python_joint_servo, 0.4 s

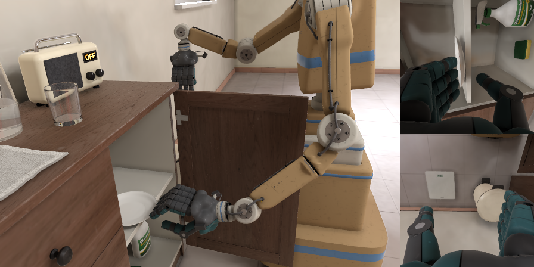R joints 56 17 66 19 -116 -80, 657 -242 661, -6 0 -100, 0 100 0, 156, tips 0 -96 181, 43 93 184, 14 93 184, -14 93 184, -43 93 184. L joints -4 30 59 -2 30 31, 507 522 446, 98 1 -22, -22 1 -98, 42, tips 0 35 180, 43 -32 183, 14 -32 183, -14 -32 183, -43 -32 183. Torso joints 289. Camera 154 1272 1080, 26 -88 -40, -96 -27 -5
right.servo_j([0.973, 0.292, 1.157, 0.331, -2.023, -1.392])
right.gripper.move(0.156)
right.move_thumb(0.000, -0.096, 0.181)
right.move_index(0.043, 0.093, 0.184)
right.move_middle(0.014, 0.093, 0.184)
right.move_ring(-0.014, 0.093, 0.184)
right.move_little(-0.043, 0.093, 0.184)
left.servo_j([-0.068, 0.517, 1.038, -0.036, 0.520, 0.533])
left.gripper.move(0.042)
left.move_thumb(0.000, 0.035, 0.180)
left.move_index(0.043, -0.032, 0.183)
left.move_middle(0.014, -0.032, 0.183)
left.move_ring(-0.014, -0.032, 0.183)
left.move_little(-0.043, -0.032, 0.183)
torso.move(0.289)

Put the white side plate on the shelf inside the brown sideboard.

right.servo_j([0.974, 0.292, 1.155, 0.330, -2.022, -1.392])
left.servo_j([-0.032, 0.505, 0.968, -0.065, 0.539, 0.545])
left.gripper.move(0.044)
left.move_thumb(0.000, 0.037, 0.180)
left.move_index(0.043, -0.033, 0.183)
left.move_middle(0.014, -0.033, 0.183)
left.move_ring(-0.014, -0.033, 0.183)
left.move_little(-0.043, -0.033, 0.183)
